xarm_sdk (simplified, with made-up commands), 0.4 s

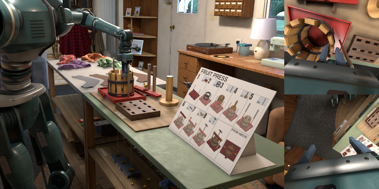R 381 -250 520, 0 0 -100, 0 100 0, 110. L 314 463 154, 0 0 -100, 64 -77 0, 24. Base. Camera 797 -1127 519, -23 93 -28, 97 24 1
right.set_servo_cartesian([381.4, -249.6, 519.9, 180.0, 0.0, -180.0])
right.set_gripper_position(850)
left.set_servo_cartesian([314.0, 462.7, 153.8, -179.9, 0.2, 39.7])
left.set_gripper_position(185)
base.move(0.0, 0.0, 0.0)

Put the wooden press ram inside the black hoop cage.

right.set_servo_cartesian([381.5, -249.6, 519.9, 180.0, 0.0, -180.0])
left.set_servo_cartesian([314.7, 463.7, 215.4, -180.0, 0.2, 39.7])
left.set_gripper_position(432)
